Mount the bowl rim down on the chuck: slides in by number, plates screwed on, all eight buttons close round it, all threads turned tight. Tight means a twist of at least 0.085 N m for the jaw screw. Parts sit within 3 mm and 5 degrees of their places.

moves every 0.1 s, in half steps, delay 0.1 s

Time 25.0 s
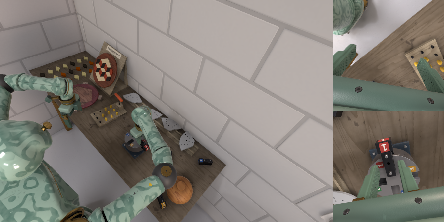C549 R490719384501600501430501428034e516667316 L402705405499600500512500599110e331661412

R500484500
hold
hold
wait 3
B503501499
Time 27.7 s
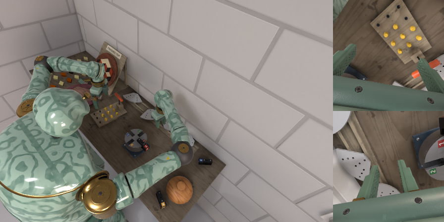C549 R515715409501600500423501437034e532664338 L429705439499600500523500597110e360661455

B507503497
B504501498
hold
hold
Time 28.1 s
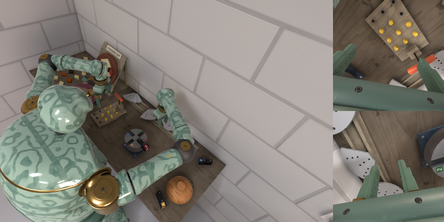C549 R517715411501600500422501438034e534664340 L432705442499600500524500597110e363661458

hold
hold
hold
hold
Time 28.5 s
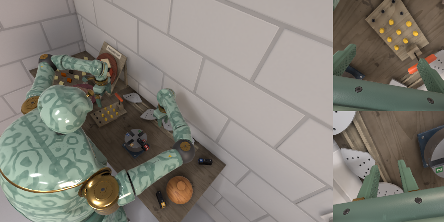C549 R518715410501600500422501438034e534664340 L432705442499600500524500597110e363661458

R503506485500508500504 L492496509
R511514469500516500500 L483494521
R518522448500526500500 L473492531
R523530432501536502500 L467492538
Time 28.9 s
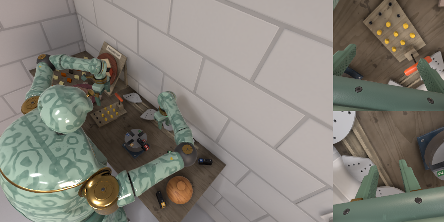C549 R519717406501600500417501444038e536665337 L430704445499600500524500597110e361661458

R529538417500544503500 L469494539
R533542409498548501500 L474500532
R533548409498548501500 L481506522
R529550417498544501500 L489508511
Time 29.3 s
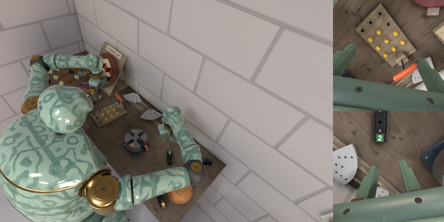C549 R526726388501600501403501475038e543667320 L424704453500600500524500597110e353662455

R523546434498534501500 L497506502
R516542455500522500500
R509534475500512500500
R504524489
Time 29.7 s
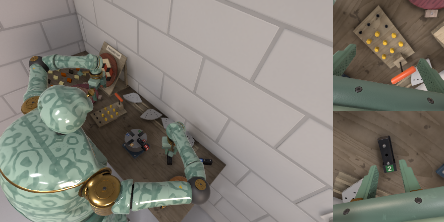C549 R531736375500600500400500497038e546671305 L423705454499600500524500597110e352663455

R500510497500502500500
hold
hold
R500500500
hold
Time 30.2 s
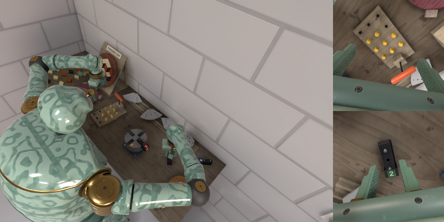C549 R531738375500600500400500499038e546673304 L423705454499600500524500597110e352663455

R499506498
R499516498
R499524498
R500528500500498500500
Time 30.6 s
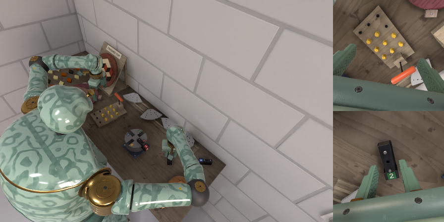C549 R531741375500600500400500499038e546674304 L423705454499600500524500597110e352663455

R499526498
R499520498
R500512497
hold
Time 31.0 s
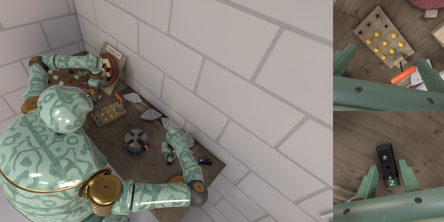C549 R531746374500600500400500498038e545677304 L423705454499600500524500597110e352663455

hold
R500498500500500500462
hold
hold
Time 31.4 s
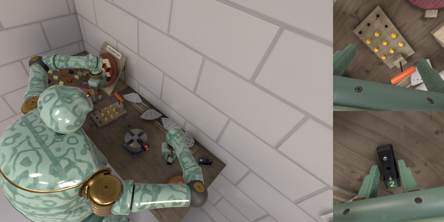C549 R531746374500600500400500498020e545677304 L423705454499600500524500597110e352663455

hold
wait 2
R498482501
R495464504500502500500
R487446515500510500500
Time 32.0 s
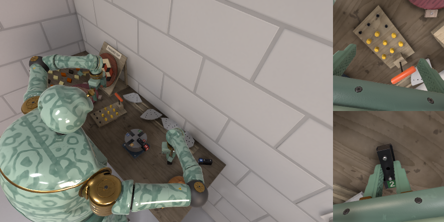C549 R531744375500600500400500498020e545677304 L423705454499600500524500597110e352663455

R474432532500518500500
R461428551500526500500
R449432565500534500500
R443438574500538500500
